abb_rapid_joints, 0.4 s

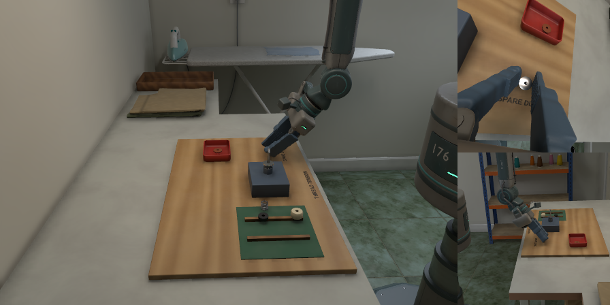R joints 30 51 128 0 -38 163, 504 -275 38, 55 -32 -77, -28 -94 19, 24. Torso joints 253. Camera 874 569 472, -26 -86 -45, -96 29 -1
MoveAbsJ [30.1,50.8,127.9,0.0,-38.3,162.5], vmax, fine, tool0;
g_MoveTo 23.7;
Set_torso [252.6];

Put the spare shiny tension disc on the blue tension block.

MoveAbsJ [30.2,50.2,128.1,-0.1,-37.8,162.5], vmax, fine, tool0;
g_MoveTo 19.5;
